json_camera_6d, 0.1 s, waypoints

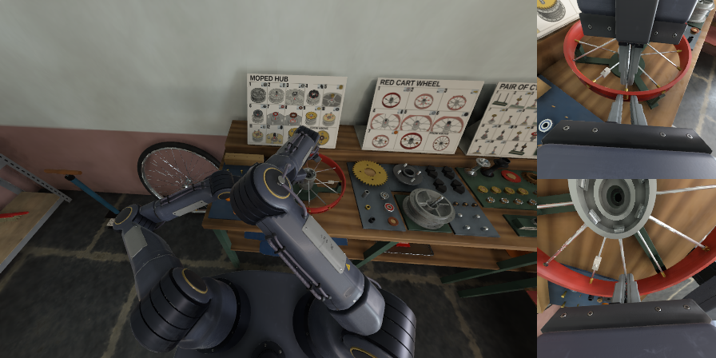R 59 30 734, -25 69 68, 43 71 -56, 2. L 14 50 721, 67 15 72, 44 71 -55, 13. Base. Head 5 52. Camera 679, 0 -62 -79
{"right": {"position": [0.059, 0.030, 0.734], "rotation": [0.865, -0.151, 0.478, 0.432, 0.708, -0.559], "gripper": 0.002}, "left": {"position": [0.014, 0.050, 0.721], "rotation": [0.595, -0.690, -0.413, 0.438, 0.708, -0.554], "gripper": 0.013}, "base": [0.000, 0.000, 0.000], "head": [0.087, 0.906]}

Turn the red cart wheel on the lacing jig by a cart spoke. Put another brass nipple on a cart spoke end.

{"right": {"position": [0.057, 0.031, 0.735], "rotation": [0.865, -0.140, 0.482, 0.427, 0.709, -0.561], "gripper": 0.000}, "left": {"position": [0.013, 0.057, 0.737], "rotation": [0.595, -0.692, -0.408, 0.433, 0.704, -0.564], "gripper": 0.013}, "base": [0.000, -0.001, 0.000], "head": [0.079, 0.905]}
